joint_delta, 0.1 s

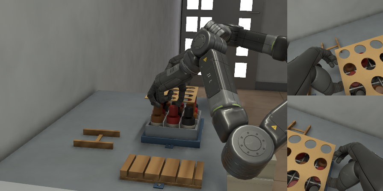R joints 107 43 -85 123 -116 76 -83, 485 -66 940, 2 35 -93, 99 -10 -2, 44, tips 15 17 124, 24 77 126, 6 76 125, -10 41 66, -21 39 60. L joints 64 41 -31 126 54 -101 69, 486 155 938, 3 -36 -93, -99 -13 2, 45, tips 15 -17 124, 24 -76 125, 7 -77 126, -10 -40 66, -21 -39 59. Torso joints 182. Base. Camera 343 1204 1243, 20 -95 -26, -98 -21 2

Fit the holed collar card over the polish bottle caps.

R492514498523494498512501t501500500i501500500r500500499l500500500 L493501491517503502512501t501500500i501500500r500500499l500500500 B500500500
